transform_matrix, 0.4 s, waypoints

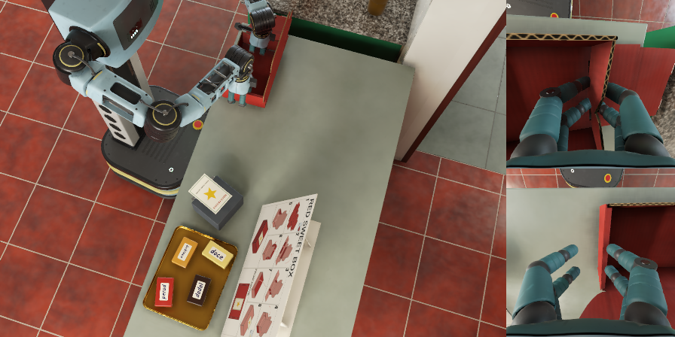R 415 38 88, 0 1 -100, -17 99 1, 39, tips 19 -25 131, 19 30 133, -19 30 133, -19 -24 131. L 366 276 19, -12 18 -98, -15 97 20, 0, tips 18 6 130, 19 -6 130, -19 -4 130, -19 8 130. Base. Camera 834 -701 1685, -16 31 -94, 89 45 0
right matrix: -0.986 -0.165 -0.002 0.415 -0.165 0.986 0.010 0.038 0.000 0.010 -1.000 0.088; gripper: 0.039; thumb: 0.019 -0.025 0.131; index: 0.019 0.030 0.133; middle: -0.019 0.030 0.133; ring: -0.019 -0.024 0.131
left matrix: -0.982 -0.150 -0.118 0.366 -0.169 0.969 0.179 0.276 0.088 0.196 -0.977 0.019; gripper: 0.000; thumb: 0.018 0.006 0.130; index: 0.019 -0.006 0.130; middle: -0.019 -0.004 0.130; ring: -0.019 0.008 0.130
base: 0.000 0.000 0.000

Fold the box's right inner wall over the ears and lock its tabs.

right matrix: -0.987 -0.161 -0.003 0.411 -0.161 0.987 0.003 0.060 0.002 0.004 -1.000 0.073; gripper: 0.034; index: 0.019 0.025 0.132; middle: -0.019 0.025 0.132; ring: -0.019 -0.025 0.131
left matrix: -0.981 -0.147 -0.126 0.365 -0.169 0.970 0.177 0.277 0.096 0.195 -0.976 0.016; thumb: 0.019 -0.019 0.115; index: 0.019 0.025 0.109; middle: -0.019 0.022 0.113; ring: -0.019 -0.028 0.101
